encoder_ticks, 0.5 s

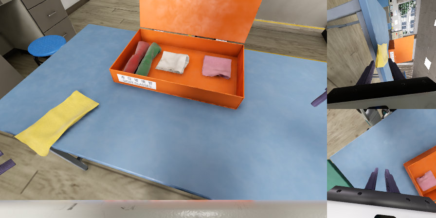R joints 143 77 -122 121 -71 102 -80, 336 -356 197, 0 0 -100, 84 55 0, 26. L joints 124 147 -133 95 -38 68 -15, 275 463 20, 81 -55 -21, 18 -12 98, 51. Torso joints 304. Base. Head 0 55. Camera 142 0 462, 57 0 -82, 0 -100 0
3675,2929,660,3429,1246,3207,1133,26,3459,3717,533,3123,1621,2822,1883,51,304,0,0,2048,2047,2673

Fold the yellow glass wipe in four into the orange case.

3676,2929,660,3429,1246,3208,1133,26,3549,3717,429,2992,1705,2889,1755,51,303,0,0,2048,2048,2673
